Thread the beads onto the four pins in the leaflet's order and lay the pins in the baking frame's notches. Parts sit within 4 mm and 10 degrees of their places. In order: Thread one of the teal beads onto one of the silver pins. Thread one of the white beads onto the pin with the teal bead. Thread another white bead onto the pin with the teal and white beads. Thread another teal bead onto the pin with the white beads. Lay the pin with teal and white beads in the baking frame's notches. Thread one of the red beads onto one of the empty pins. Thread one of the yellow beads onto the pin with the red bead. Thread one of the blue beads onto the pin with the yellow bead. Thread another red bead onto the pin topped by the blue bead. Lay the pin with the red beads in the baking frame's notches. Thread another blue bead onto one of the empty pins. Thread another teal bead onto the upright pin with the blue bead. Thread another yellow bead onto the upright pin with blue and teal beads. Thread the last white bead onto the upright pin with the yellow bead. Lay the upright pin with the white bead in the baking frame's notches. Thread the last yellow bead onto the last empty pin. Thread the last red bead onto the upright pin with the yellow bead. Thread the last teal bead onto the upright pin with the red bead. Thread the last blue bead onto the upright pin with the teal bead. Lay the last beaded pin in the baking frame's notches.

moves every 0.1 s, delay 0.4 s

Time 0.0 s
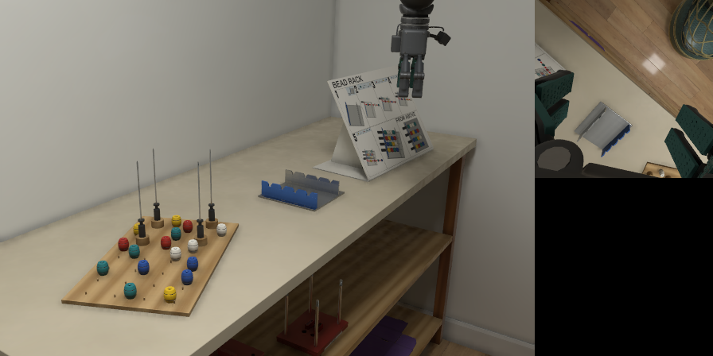C519 R589567593500600501483501401112e593463481

hold
B503500495
B511500482
R500500501 B520499465
B529499451
R501501501 B535498441
R500500500 B538498435
B539498435
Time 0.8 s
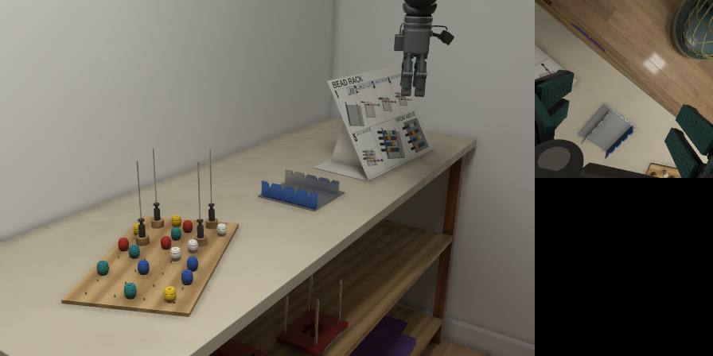C519 R592566596500600501480501402112e592463483

B535498441
B529499451
B521499467
R500499498 B510500483
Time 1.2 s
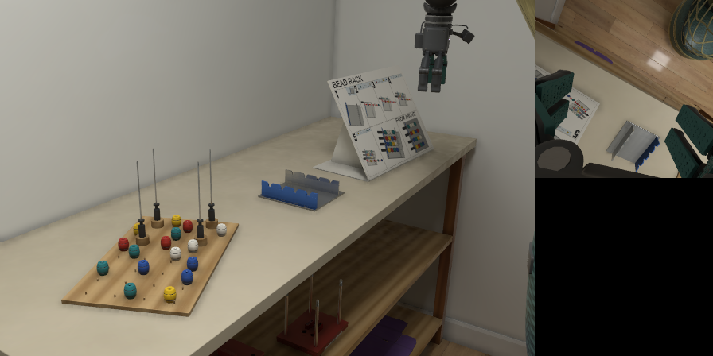C519 R609567611500600501463501407112e589463499

R499499498
R499499498
R499499499
hold
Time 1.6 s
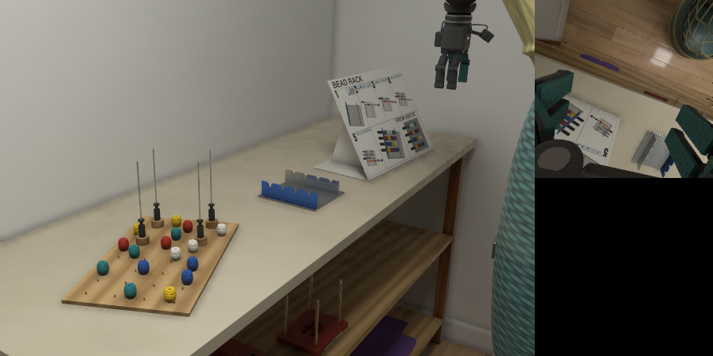C519 R622567620500600500451501413112e589462513

hold
hold
hold
hold
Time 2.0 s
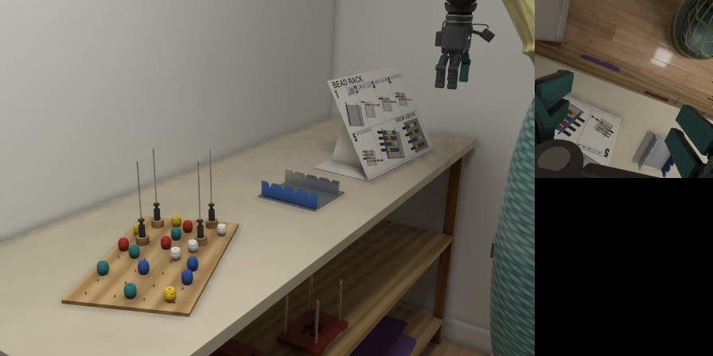C519 R622567620501600501451501413112e588463513

hold
Re507496500
Re516491499
Re520489499
Re521489499
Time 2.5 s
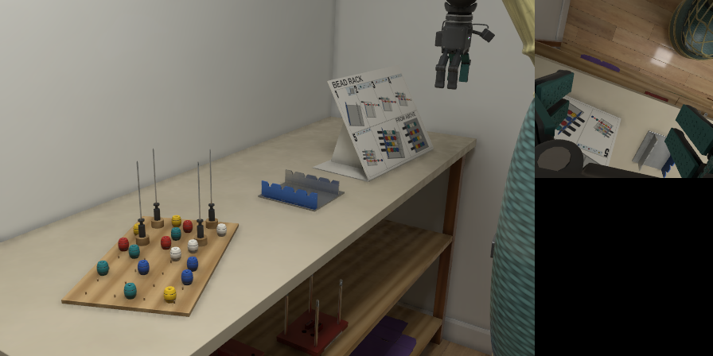C519 R622567620501600501451501413112e588463513

R494499495
R485498489
R473497481499500500500
R462496474
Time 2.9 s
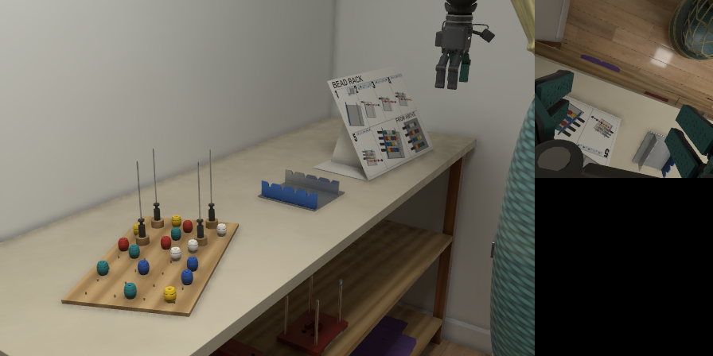C519 R622567620501600501451501413112e594460513

R458497469e495499464
R457497468e514491466
R457495468e528486471
R456495469e533485476
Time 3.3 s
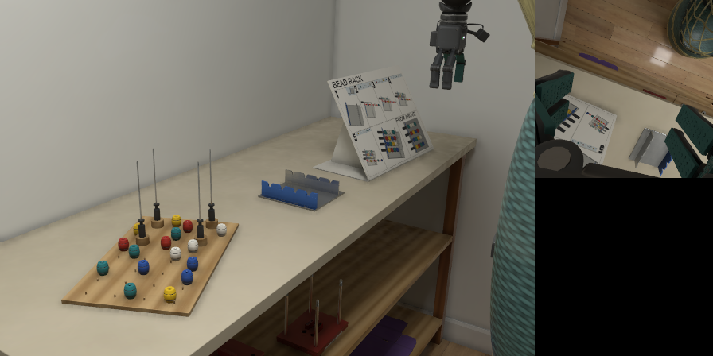C519 R616566615501600500451500413112e594459508

R455496469e534486482
R455496468e526490483
R456496468e519493485
R465496475e511496489
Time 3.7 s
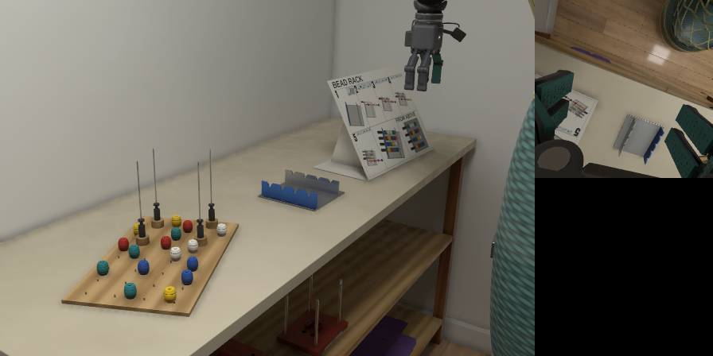C519 R597565602501600500451501413112e597456493

R482498488e505498495
Re503499501
hold
hold
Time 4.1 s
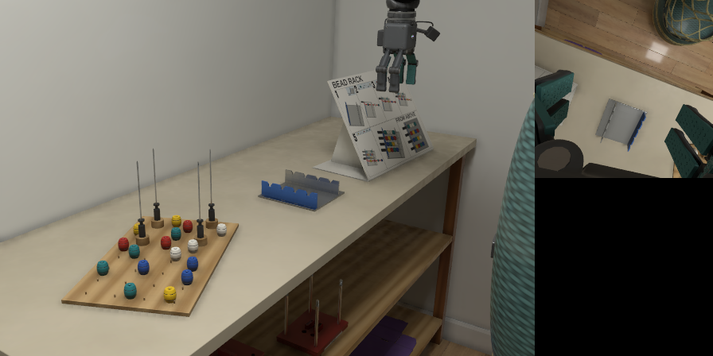C519 R578564589501600500451501413112e607452484

hold
hold
hold
R498500499
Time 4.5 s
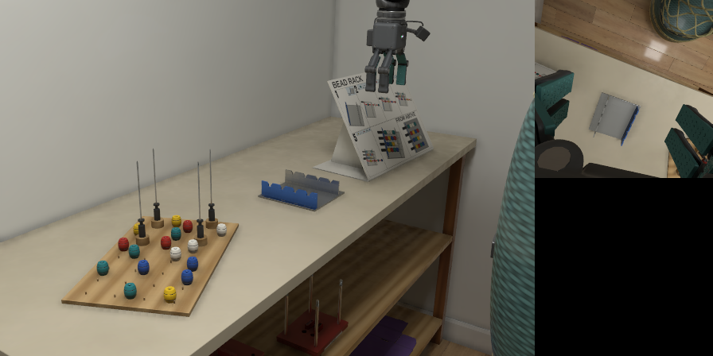C519 R574563586500600500451500413112e608452483

R493501498500499499500e499500502
R487504496499499497500e497500506
R481506495499499496500e495501509
R475508494499498496500e494502511
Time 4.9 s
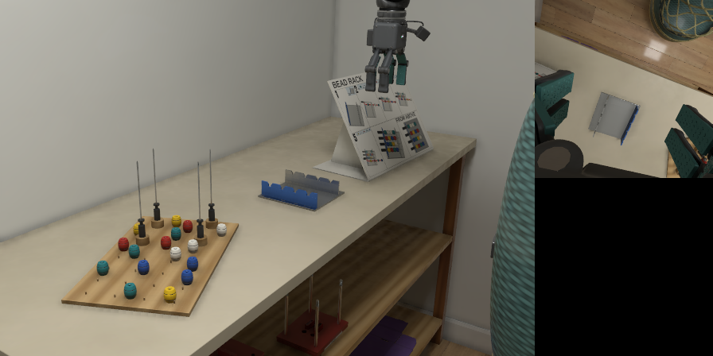C519 R574563586500600500451500413112e608452483

R469509490498498495500e493502513
R464510487498498495500e492503516
R458511484499497494500e492503518
R454512481499497494500e491503520
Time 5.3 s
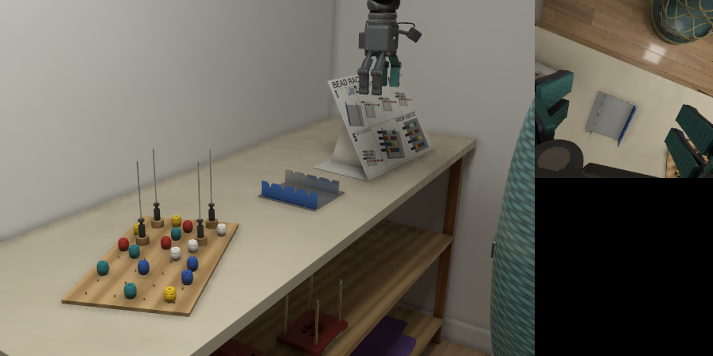C519 R568565584504600499452501412112e607452485

R451512477500497495500e490504522
R448511472500497496500e491505523
R445509468501497497500e491506524
R444507465501497498500e490507525
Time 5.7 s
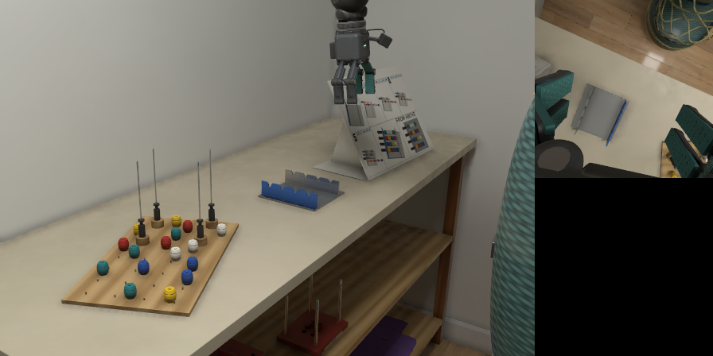C519 R553569579512599497455503411112e603454492

R444505461501498499500e490507526
R444502458501498500500e490507526
R446497456501499502500e491508527
R449493456501500504500e493508526
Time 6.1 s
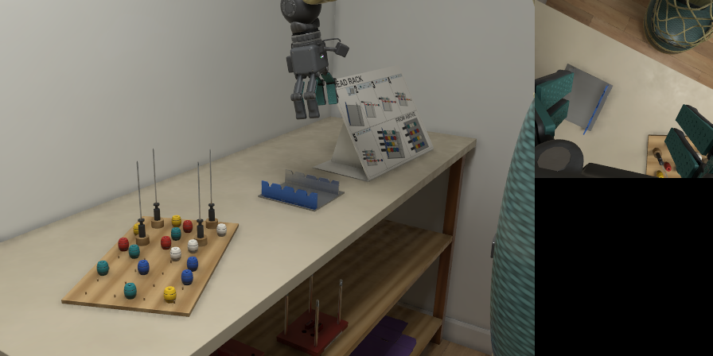C519 R530574567520598499459507409112e598456500

R452489456501501505500e493508525
R456486457501502506500e493508524
R460483459500502506500e494508523
R465481463499502507500e495509521
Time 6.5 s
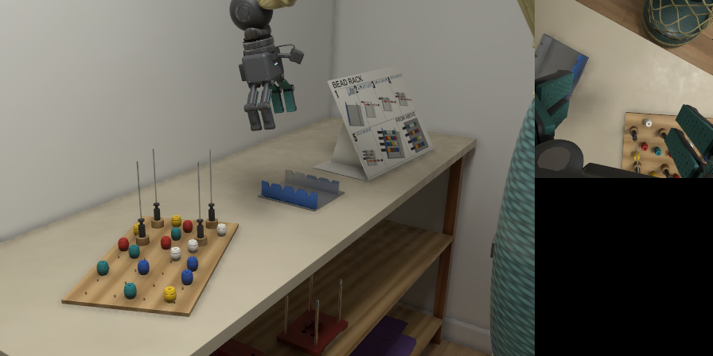C519 R506575550521598502462510408112e593460511

R468479467499503507500e496508520
R473479471499504507500e496508518
R478480475498504506500e497506516
R483482479498504505500e497506513
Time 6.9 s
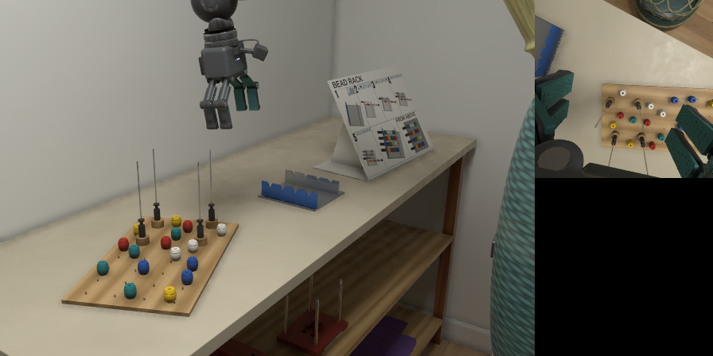C519 R487570531514599504459509409112e589464520

R486485484498503505500e498504511
R490489489499502504500e499504508
R494493493499501502500e499503505
R497497497e500501503
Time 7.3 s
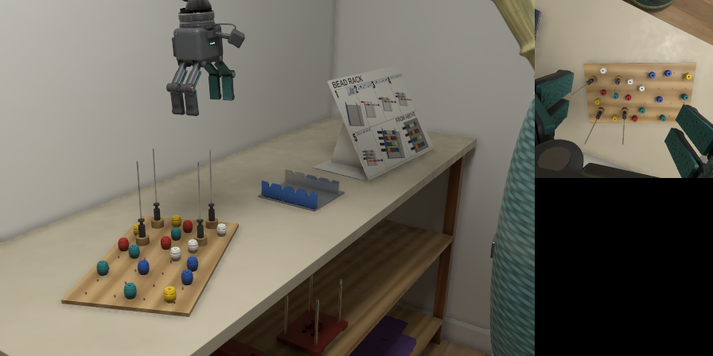C519 R475561518505600502454504411112e587467526

R499499499e500500502
hold
hold
R500501498500500500460
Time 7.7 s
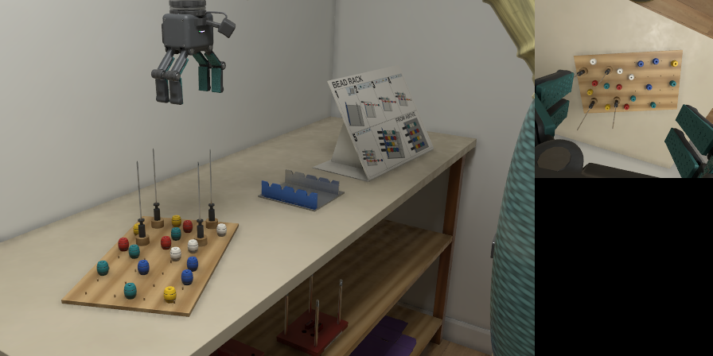C519 R470556513500600500451501413112e586468530

R496509493500500500460
R491519486500500500460
R486530478500500500460
R483538472500501500463
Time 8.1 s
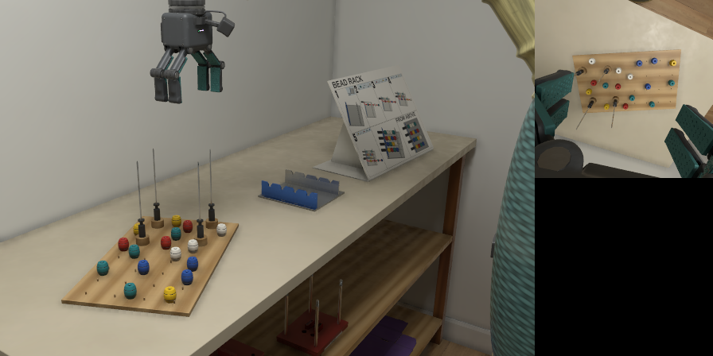C519 R470556513500600500451500413112e586469530

R481542469e471517485
R480543469500500501500
R481543470
R482542470
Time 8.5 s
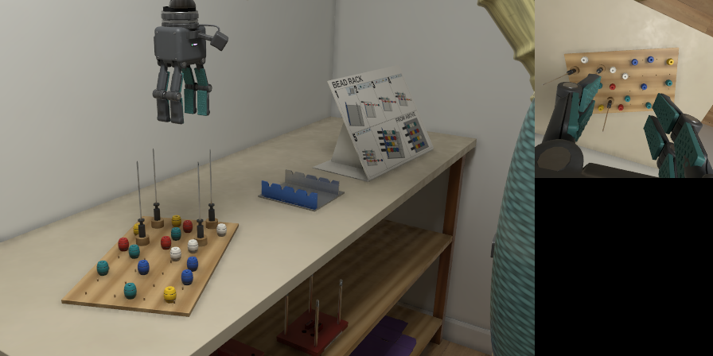C519 R467563508500600500451500413056e581471527

R481541469
R481542470e471526482
R481542470e472528482
R482539472e474526482
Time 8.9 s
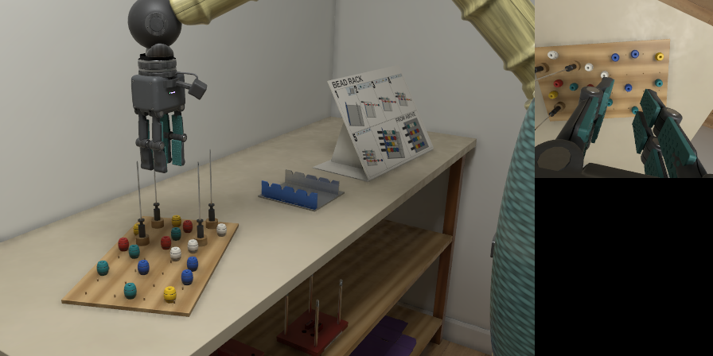C519 R458582494500600500450500413036e568479519

R486531477
R490521484
R495510493
hold
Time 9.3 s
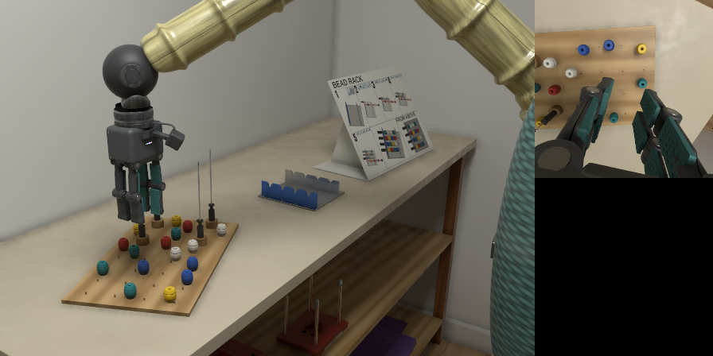C519 R450600481500600500450500413036e555490510

hold
hold
R501512499e496508508
R501524499e491516514
